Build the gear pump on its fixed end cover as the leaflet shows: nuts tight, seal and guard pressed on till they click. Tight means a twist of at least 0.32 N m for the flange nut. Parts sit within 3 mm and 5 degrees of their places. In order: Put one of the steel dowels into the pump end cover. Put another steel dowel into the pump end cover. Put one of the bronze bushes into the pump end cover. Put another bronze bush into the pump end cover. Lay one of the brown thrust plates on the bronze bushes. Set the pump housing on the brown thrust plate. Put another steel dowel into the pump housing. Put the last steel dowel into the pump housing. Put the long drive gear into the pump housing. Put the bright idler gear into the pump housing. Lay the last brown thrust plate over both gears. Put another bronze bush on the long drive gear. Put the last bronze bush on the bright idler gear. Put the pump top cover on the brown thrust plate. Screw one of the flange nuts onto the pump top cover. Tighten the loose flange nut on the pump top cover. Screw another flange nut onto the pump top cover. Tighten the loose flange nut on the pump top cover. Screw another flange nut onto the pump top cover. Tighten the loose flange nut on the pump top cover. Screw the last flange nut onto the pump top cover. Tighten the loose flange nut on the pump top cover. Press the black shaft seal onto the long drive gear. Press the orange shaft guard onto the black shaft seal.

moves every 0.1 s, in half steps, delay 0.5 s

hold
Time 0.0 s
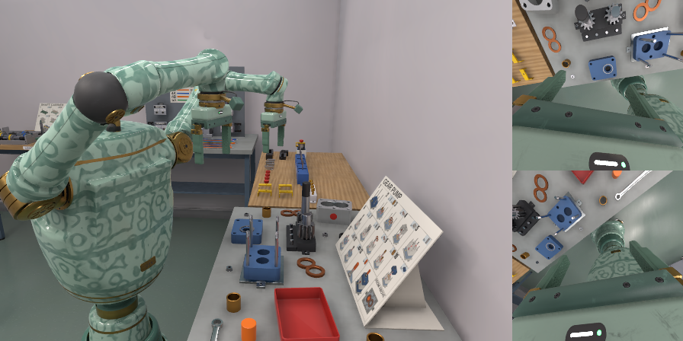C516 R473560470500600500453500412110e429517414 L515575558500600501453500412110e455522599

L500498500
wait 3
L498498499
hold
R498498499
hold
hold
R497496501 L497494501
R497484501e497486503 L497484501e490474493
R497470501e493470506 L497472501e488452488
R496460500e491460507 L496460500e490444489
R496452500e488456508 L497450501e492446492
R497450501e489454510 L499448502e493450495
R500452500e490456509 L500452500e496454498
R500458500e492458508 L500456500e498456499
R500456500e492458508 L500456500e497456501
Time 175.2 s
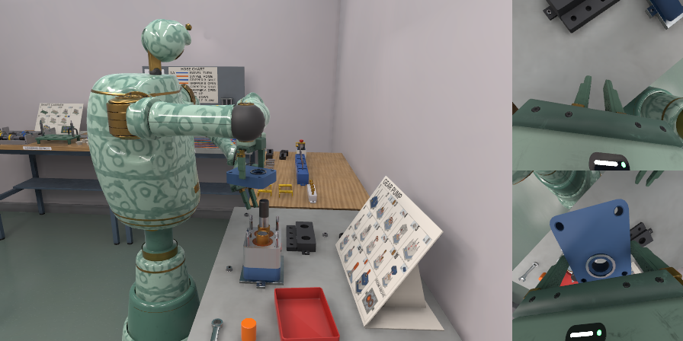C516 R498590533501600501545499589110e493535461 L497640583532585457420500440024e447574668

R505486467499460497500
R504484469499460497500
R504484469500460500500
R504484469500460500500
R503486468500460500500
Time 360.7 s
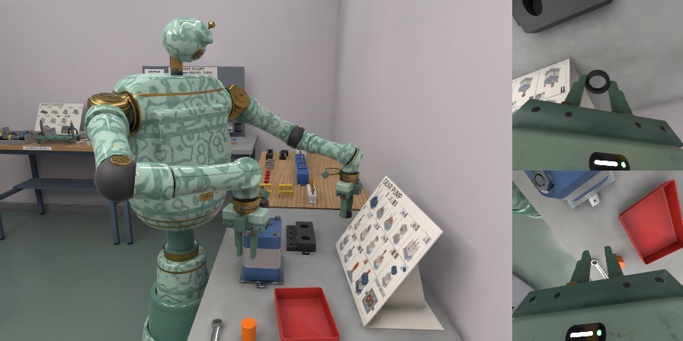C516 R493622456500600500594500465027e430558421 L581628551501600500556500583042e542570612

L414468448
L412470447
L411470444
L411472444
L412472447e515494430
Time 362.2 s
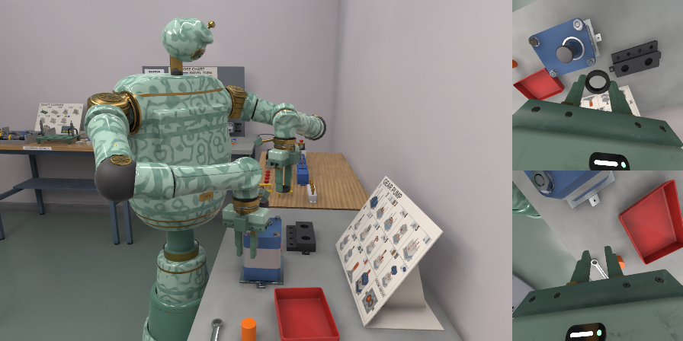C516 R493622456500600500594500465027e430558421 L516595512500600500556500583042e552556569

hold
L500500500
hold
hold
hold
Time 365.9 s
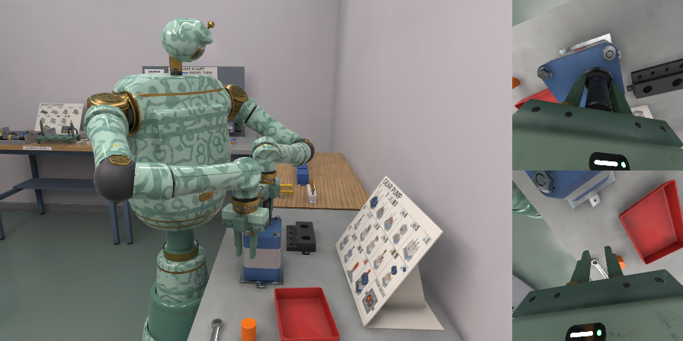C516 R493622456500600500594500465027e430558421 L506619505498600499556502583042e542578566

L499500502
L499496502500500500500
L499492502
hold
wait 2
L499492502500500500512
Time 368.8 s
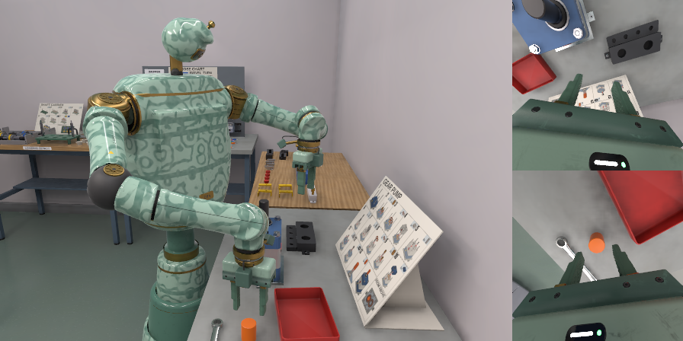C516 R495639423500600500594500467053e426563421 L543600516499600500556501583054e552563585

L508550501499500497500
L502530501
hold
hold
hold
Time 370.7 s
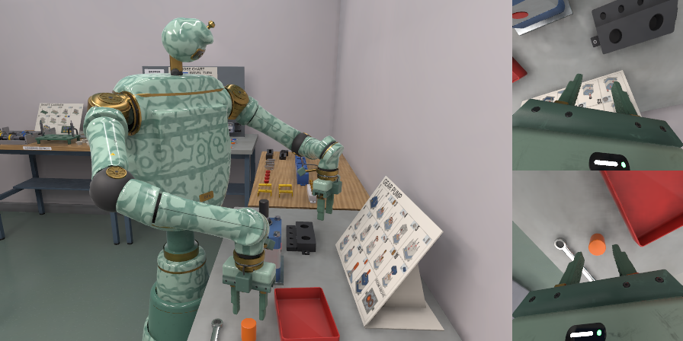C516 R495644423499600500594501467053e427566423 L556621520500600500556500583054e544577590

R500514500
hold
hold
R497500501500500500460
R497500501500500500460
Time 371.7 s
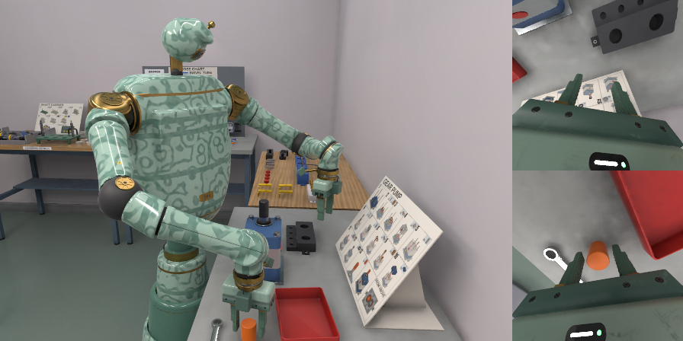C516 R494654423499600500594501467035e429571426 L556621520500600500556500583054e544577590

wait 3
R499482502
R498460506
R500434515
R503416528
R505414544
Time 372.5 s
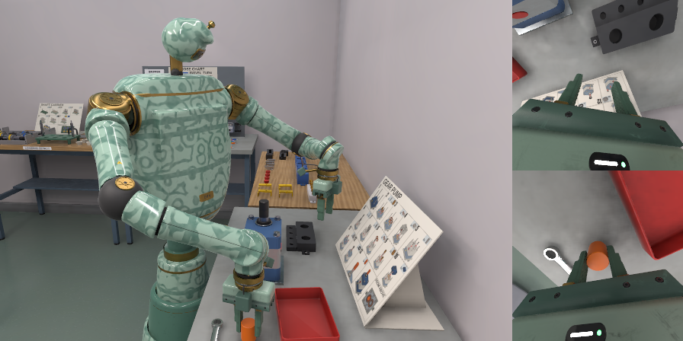C516 R495654423499600500594501467035e429571426 L556621520500600500556500583054e544577590

R506422561
R510430574502502501500
R511434581
R511438585
R512440588
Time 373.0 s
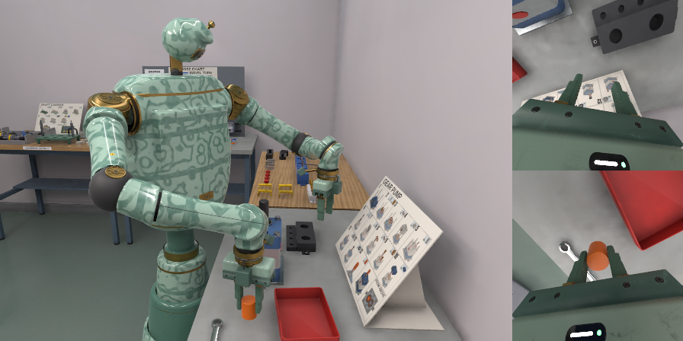C516 R495636429500600500594500467035e427562421 L556621520500600500556500583054e544577590

R512440588
R510442587
R511442585
R511440585
R511442585
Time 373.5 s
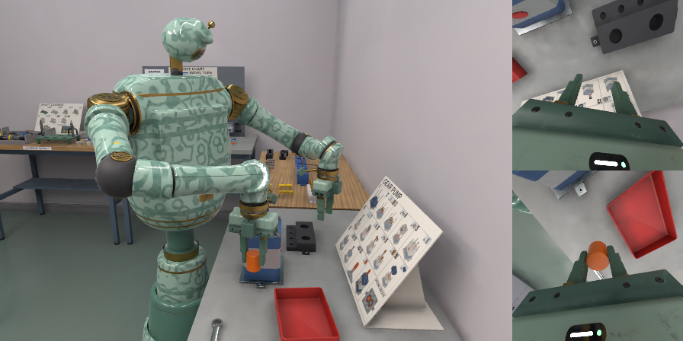C516 R499618451500600500594500466035e433555422 L556621520500600500556500583054e544577590

R511442585
R511442585500502500500
R511444585
R510454583
R510470578
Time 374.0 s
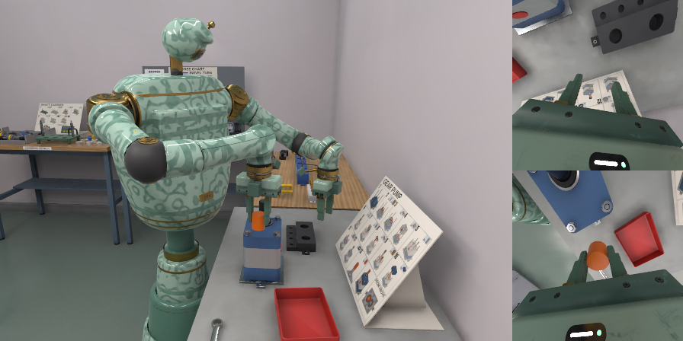C516 R502602475499600500594501466035e447549428 L556621520500600500556500583054e544577590

R508500562
R507526544
R503534523
R501528509
R499514502
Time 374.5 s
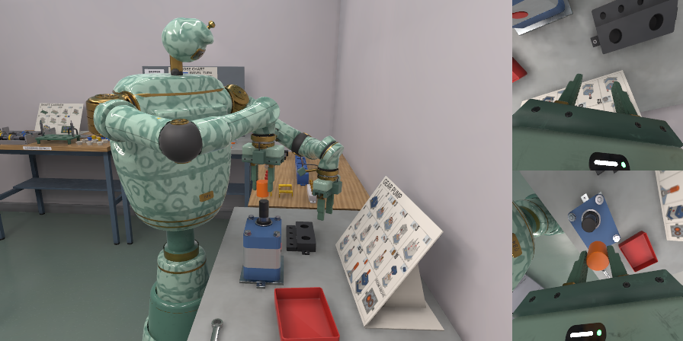C516 R505589497499600500594501465035e462542441 L556621520500600500556500583054e544577590

hold
hold
hold
hold
hold
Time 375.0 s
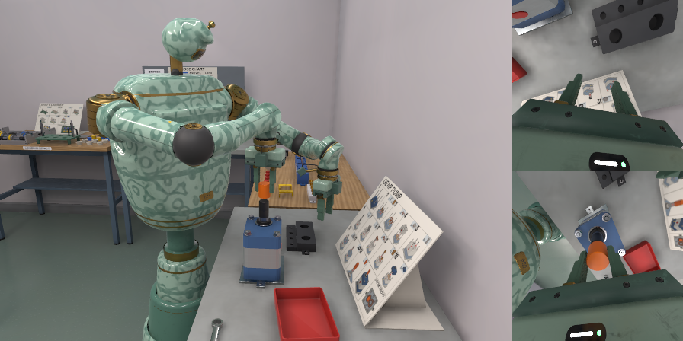C516 R506595504499600500594501465035e464546446 L556621520500600500556500583054e544577590

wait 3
R500500500
hold
R500500500
hold
hold
R497504501
R496508500
R496512500
R496514500
R498518499
R500522500
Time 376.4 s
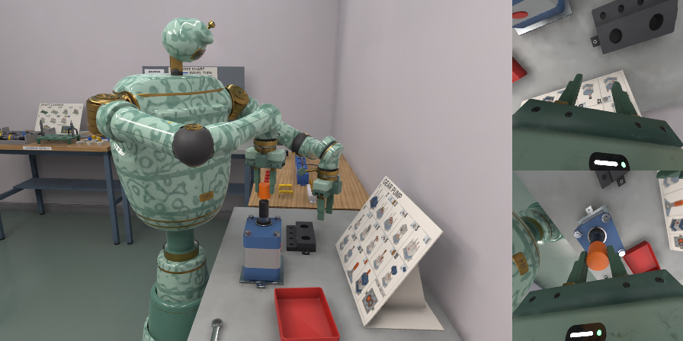C516 R507596504499600500594501465035e464547446 L556621520500600500556500583054e544577590

R498528499
R498528499
R498524499
R498520499
R498516499
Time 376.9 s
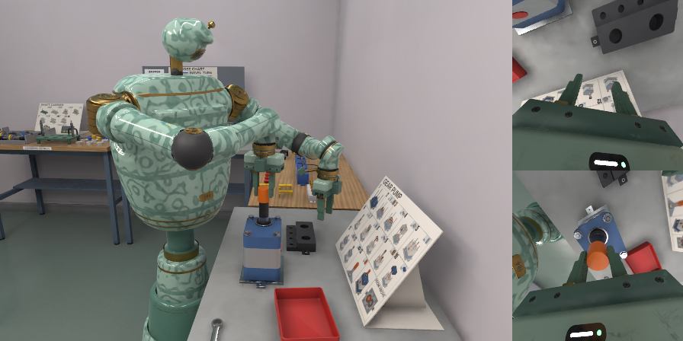C516 R506600504499600500594501465035e464550446 L556621520500600500556500583054e544577590

R498510499
R498504499
hold
hold
hold
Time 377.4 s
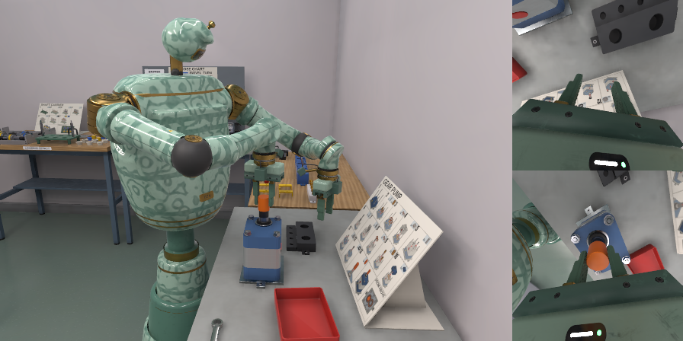C516 R506607504499600500594501465035e463554446 L556621520500600500556500583054e544577590

hold
R498502499
R498504499
R498508499
R498510499
R498514499
R498518499
R498520499
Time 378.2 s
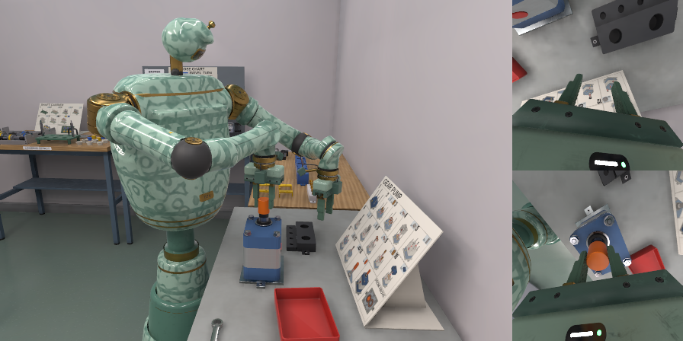C516 R506608504499600500594501465035e463554446 L556621520500600500556500583054e544577590

R498522499
hold
hold
hold
R498520499
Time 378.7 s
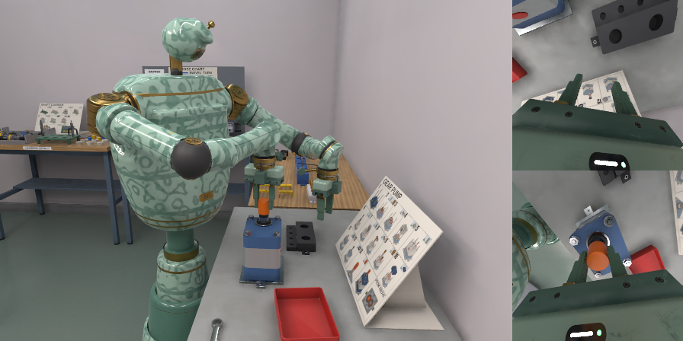C516 R506608504500600500594500465035e463554446 L556621520500600500556500583054e544577590

R498516499
R498508499
R498502499
R497498501
R497494501
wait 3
R497494501500500500512
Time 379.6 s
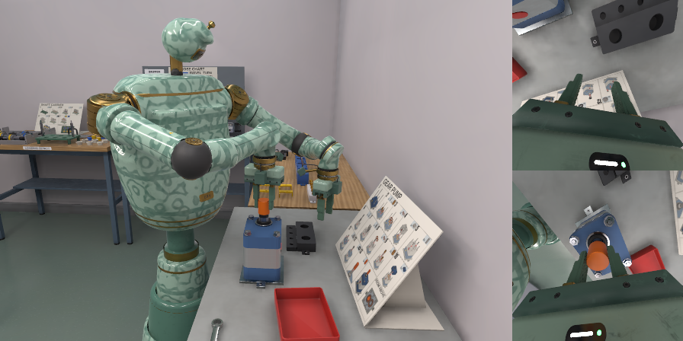C516 R506608504499600500594500465035e463554446 L556621520500600500556500583054e544577590

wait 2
R500500500
R501490498
R498474499
R492454492
R484438482
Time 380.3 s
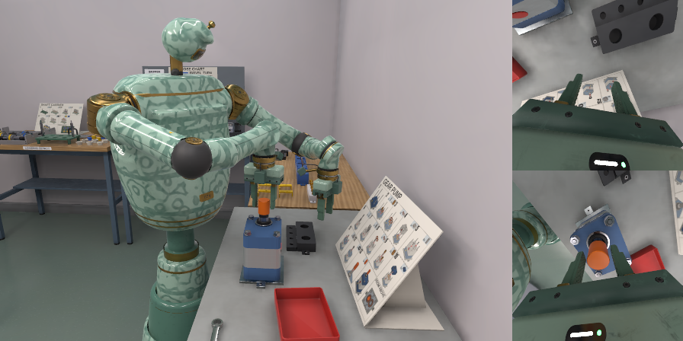C516 R506608504500600500594500465047e463554446 L556621520500600500556500583054e544577590

R468444462
R451468442
R441490429
R438502426
R445506435
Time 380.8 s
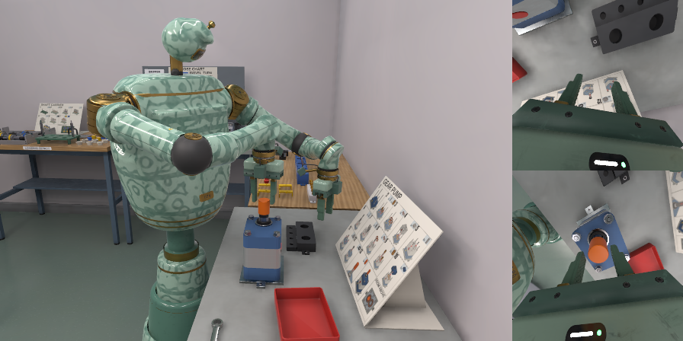C516 R505600502500600500594500465047e462548444 L556621520500600500556500583054e544577590

R459506454
R474504474
R490502489
hold
hold
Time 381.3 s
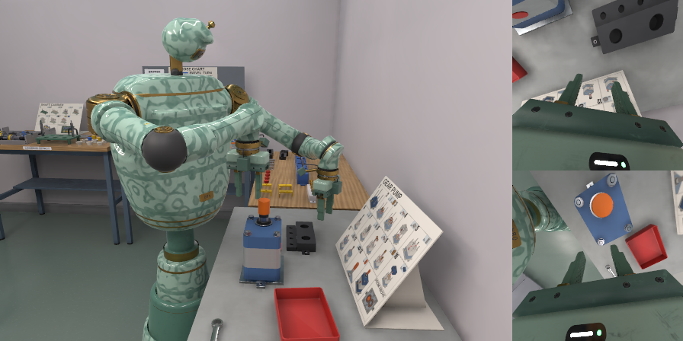C516 R491594486500600500594500465047e446546427 L556621520500600500556500583054e544577590

hold
hold
hold
hold
hold
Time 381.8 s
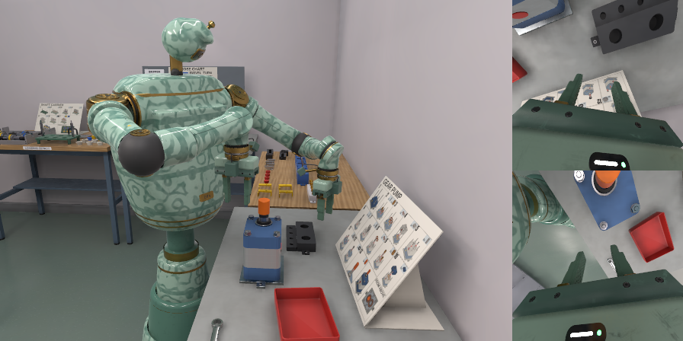C516 R487595481500600500594500465047e442546425 L556621520500600500556500583054e544577590

hold
hold
hold
hold
hold
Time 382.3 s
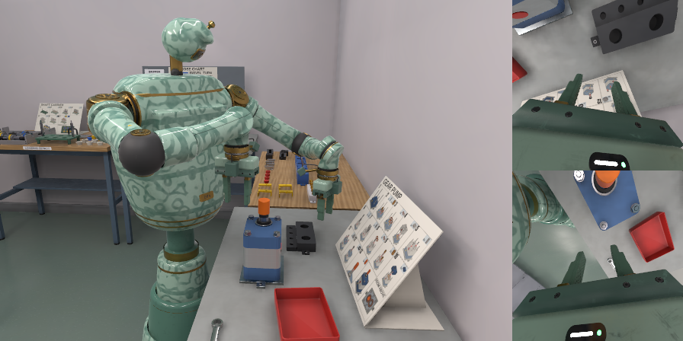C516 R487595481499600500594501465047e442546425 L556621520500600500556500583054e544577590

hold
hold
hold
hold
hold
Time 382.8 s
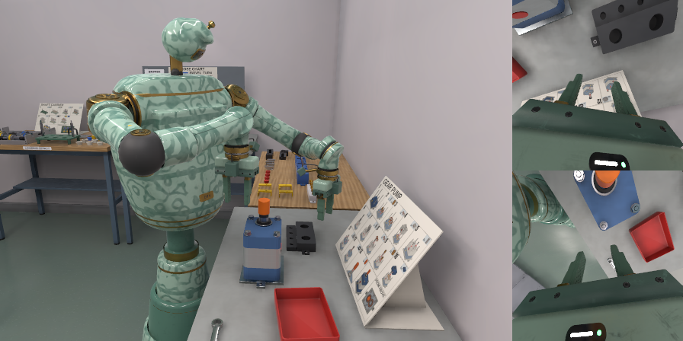C516 R487595481499600500594500465047e442546425 L556621520500600500556500583054e544577590

done
